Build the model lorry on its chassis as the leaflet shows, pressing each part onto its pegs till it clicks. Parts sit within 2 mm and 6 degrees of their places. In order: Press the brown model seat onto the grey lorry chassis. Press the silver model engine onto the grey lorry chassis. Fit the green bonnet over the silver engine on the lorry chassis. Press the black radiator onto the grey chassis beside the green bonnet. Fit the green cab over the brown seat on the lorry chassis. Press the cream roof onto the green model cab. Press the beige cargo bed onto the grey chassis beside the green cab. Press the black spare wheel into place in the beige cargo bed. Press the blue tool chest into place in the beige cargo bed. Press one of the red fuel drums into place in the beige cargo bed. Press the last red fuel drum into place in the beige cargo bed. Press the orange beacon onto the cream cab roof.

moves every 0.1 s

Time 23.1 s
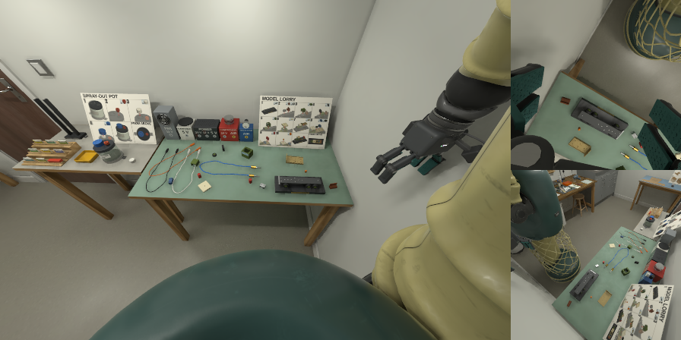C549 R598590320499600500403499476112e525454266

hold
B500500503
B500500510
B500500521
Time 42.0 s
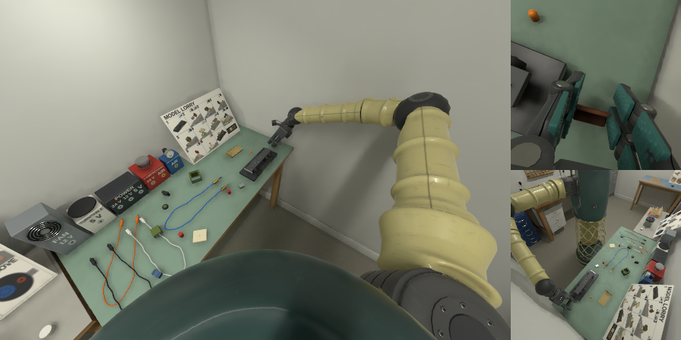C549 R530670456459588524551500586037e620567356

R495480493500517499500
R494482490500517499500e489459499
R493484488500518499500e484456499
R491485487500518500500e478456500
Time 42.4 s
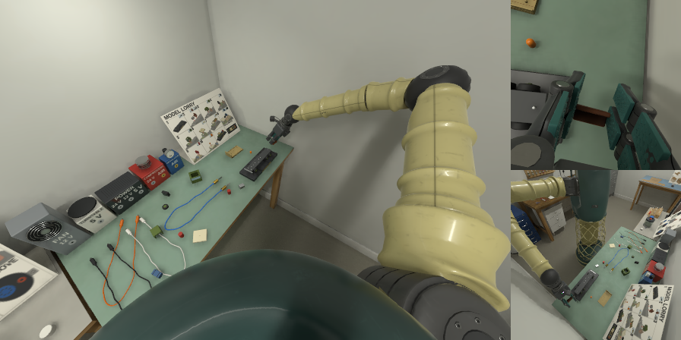C549 R528663452465588533569500572037e616550355

R490488486500518499500e474457500
R490489485500517499500e469458501
R490490484500518499500
R490491484500518499500
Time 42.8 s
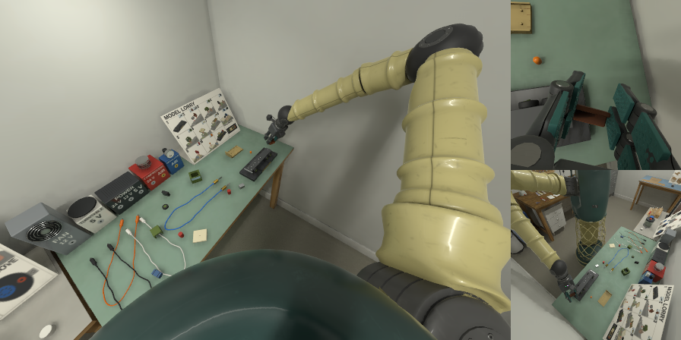C549 R524658445476588542587500549037e603531355

R489493483500518499500
R489494483500518500500
R488494483500518500500
R488495483500518500500
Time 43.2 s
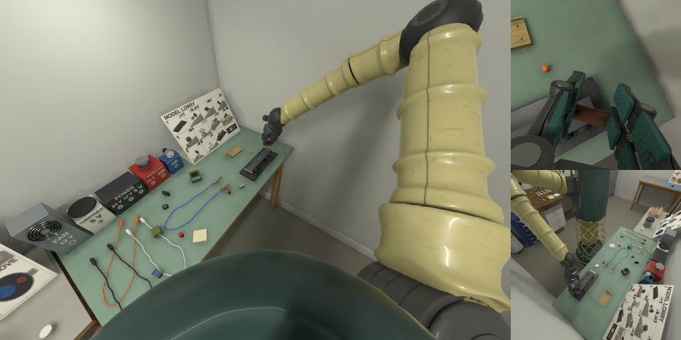C549 R519655438489588547597500524037e593523355

R488495483500518500500
R488496482500517500500
R489497482500517499500
R489498482500517499500
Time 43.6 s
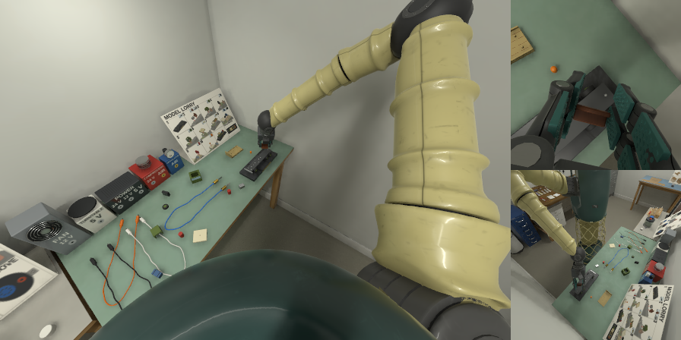C549 R514653430501588548600500497037e586520356

R489498482500518500500
R488499481500518500500
R488501481500517500500
R490504481500517499500
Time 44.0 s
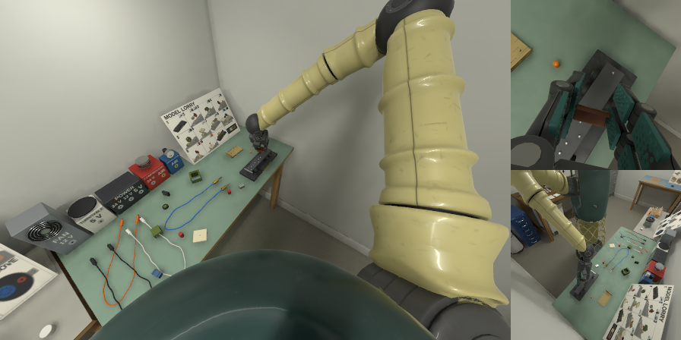C549 R509653422513588546596501471037e578518357

R491508483500518499500
R491512485500517500500
R494517490499514500500e478509507
R498518495500511500500e482511507
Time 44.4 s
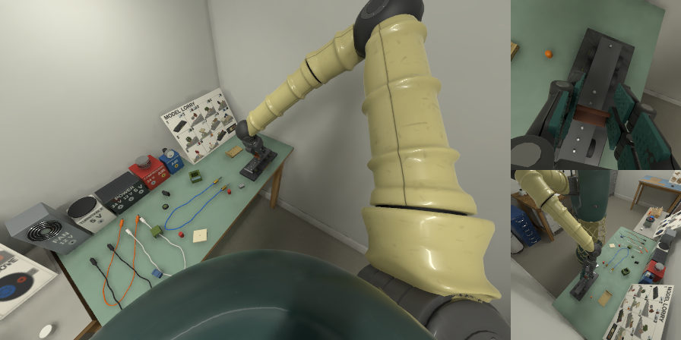C549 R506658415525588541585500448037e568521360

R499512498500506500500
hold
hold
hold
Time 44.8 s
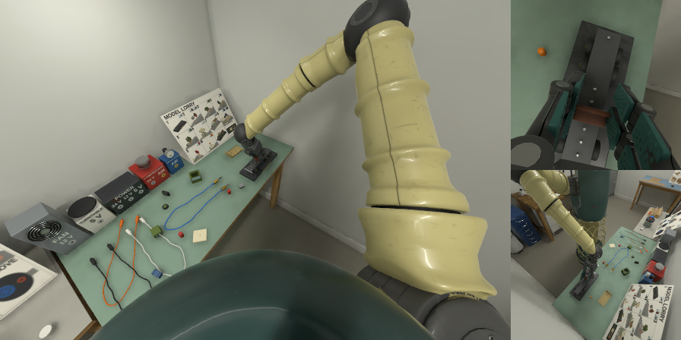C549 R506662415527588540583500443037e565523361

R499503500
R498506500
R499506499
R500504499
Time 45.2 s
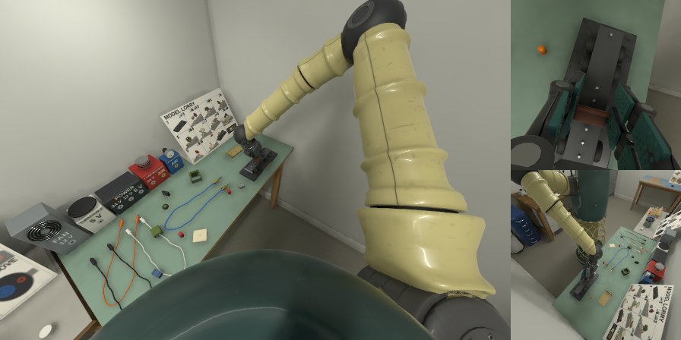C549 R505664415527588540583500444037e565524362

R501503500
R500503500
R500504500
R500505500
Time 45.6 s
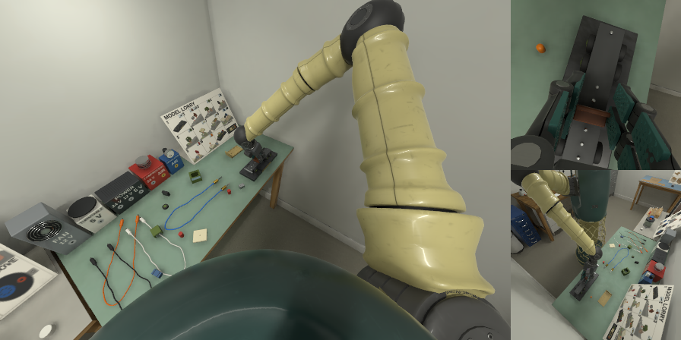C549 R505665415527588540583500444037e564525362

hold
hold
R500501500500500499514
R500500500500500499511
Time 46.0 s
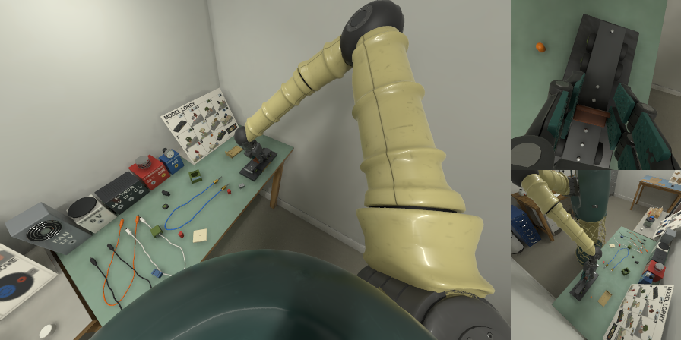C549 R506666415526588540583501444043e565526362

hold
R499498500
hold
hold
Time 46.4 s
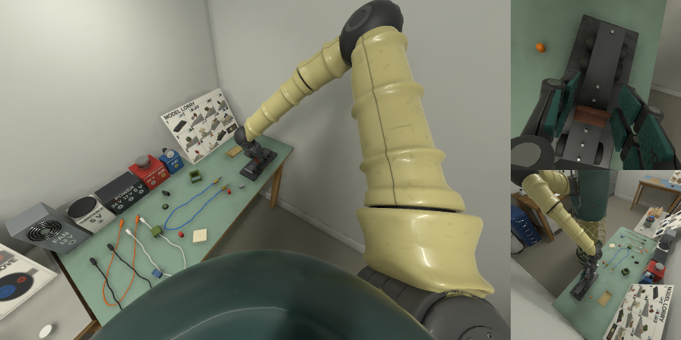C549 R505665415527588540583500444048e564525362

hold
hold
R500483500
R499467499500499500500
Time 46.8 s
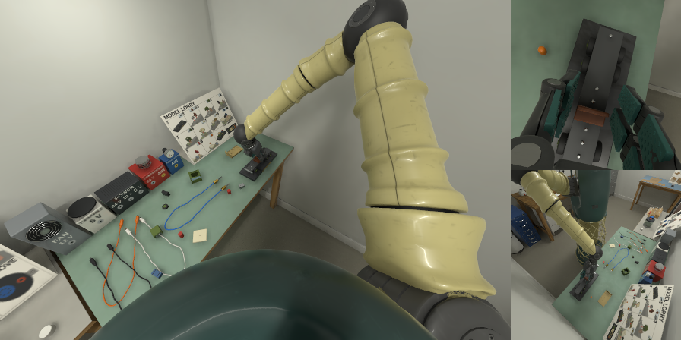C549 R505661415527588540583500444048e565524361

R497465495501493499500
R494473491502486499508
R489482487502483499500
R486489481502482499500
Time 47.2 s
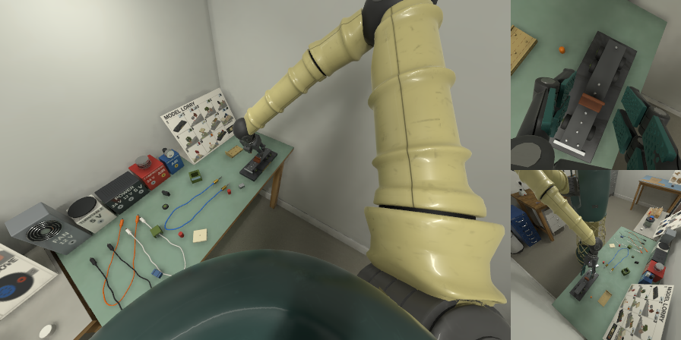C549 R502650410519586547593500462056e569514356

R484495477502482499500
R484499476502483499500
R484503476502483499500
R484504477502482500500
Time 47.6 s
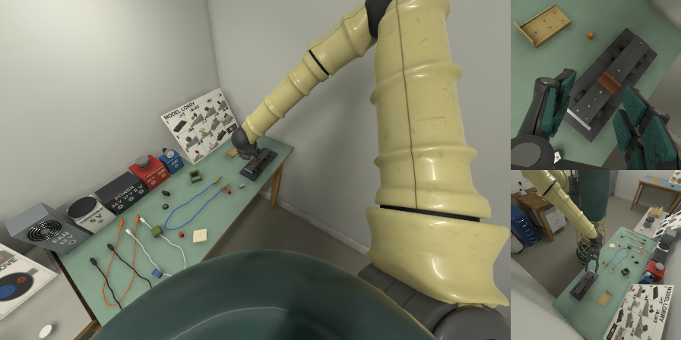C549 R495650400507584554599499488056e568511354

R484505477502482500500
R485506476502482500500
R484509476502482501500
R485511477502482501500
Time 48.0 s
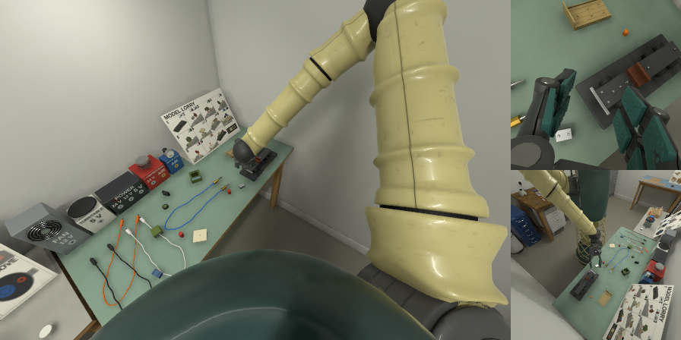C549 R488653389491582556599500516056e569512355

R487513479502482501500
R487515480502482501500
R489520483502482501500
R491523487502483502500
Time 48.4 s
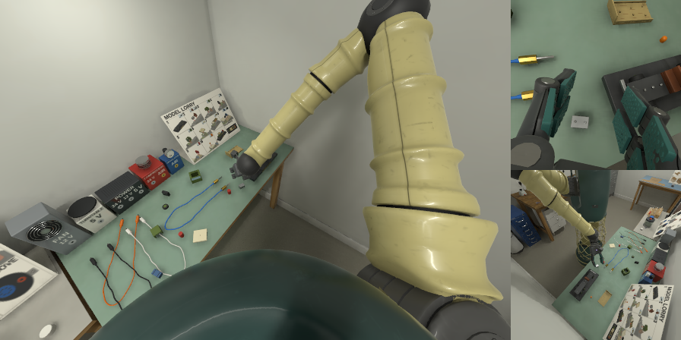C549 R483661381475580554591499542056e571520359

R495525491501485502500
R498523495501488501500e509523509
R499514498501493501500e505514505
R501505500
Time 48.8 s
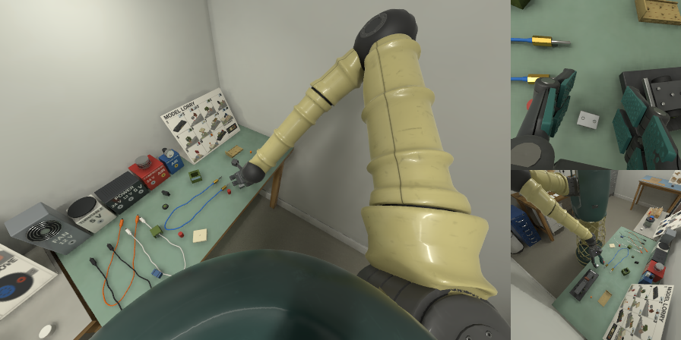C549 R482669379467579552584500555056e574529362

R501500500
hold
R500501500500501500500
R501506498500502500500
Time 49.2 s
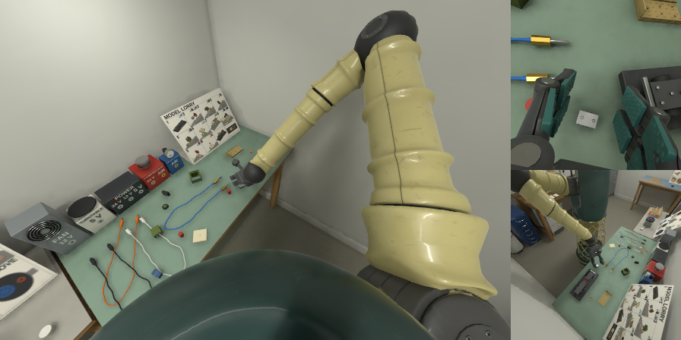C549 R482669379467579552584500554056e575529363

R503511497500503500488
R502513498
R500513499
R500510499
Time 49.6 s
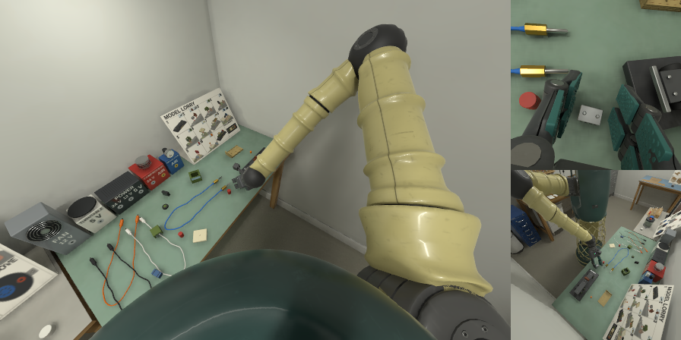C549 R483675378468579552585500552044e574535365

R500506500
R500503500
hold
hold
